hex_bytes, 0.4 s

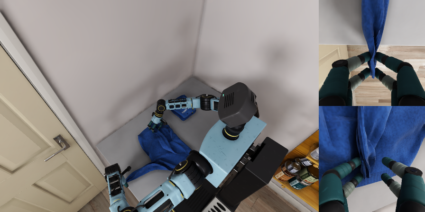R -56 1109 716, -25 94 -24, -68 -35 -65, 37, tips 18 -26 131, 19 26 131, -19 27 131, -19 -26 131. L -246 1093 312, 0 100 0, 69 1 -72, 1, tips 18 11 129, 19 -7 128, -19 -8 129, -19 8 129. Base. Camera 1146, -1 76 65, 100 2 0

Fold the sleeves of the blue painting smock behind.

7F68546BA8878037E5ABC8008008008008008008007F1801800800800800800800800800800FFF800800800800800800800800800800800800800800800
